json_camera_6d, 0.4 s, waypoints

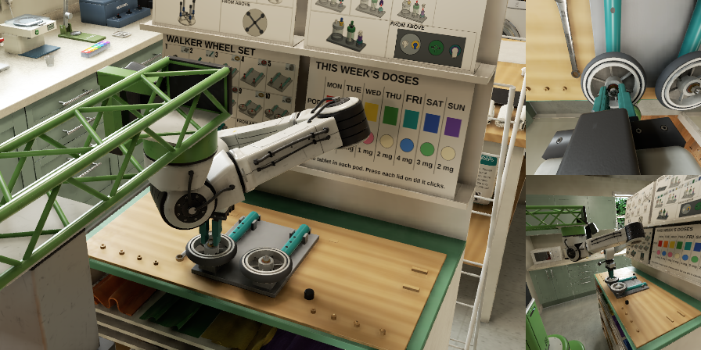R -127 155 1731, -1 88 48, 96 14 -23, 20. Base. Camera 1059, 1 -88 -47
{"arm": {"position": [-0.127, 0.155, 1.731], "rotation": [0.272, -0.458, 0.846, 0.962, 0.139, -0.234], "gripper": 0.020}, "base": [0.000, 0.000, 0.000]}

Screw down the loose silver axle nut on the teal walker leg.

{"arm": {"position": [-0.127, 0.155, 1.732], "rotation": [-0.326, -0.450, 0.832, 0.945, -0.149, 0.290], "gripper": 0.000}, "base": [0.000, 0.000, 0.001]}
